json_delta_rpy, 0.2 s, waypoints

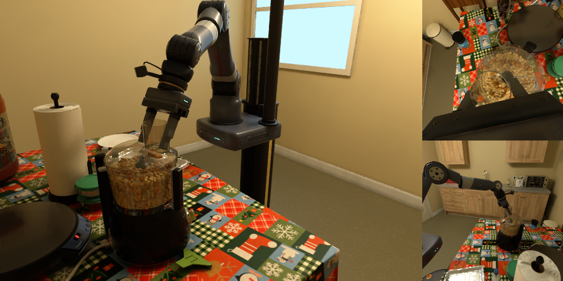R 621 400 296, 48 13 -87, 25 -97 0, 61. Camera 914 995 535, -58 -74 -34, -79 61 0

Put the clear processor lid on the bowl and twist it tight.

{"arm": {"position": {"x": 3.0, "y": 0.6, "z": -15.0}, "rotation": {"roll": -0.1, "pitch": 0.0, "yaw": -6.8}, "grip": 0.46}}
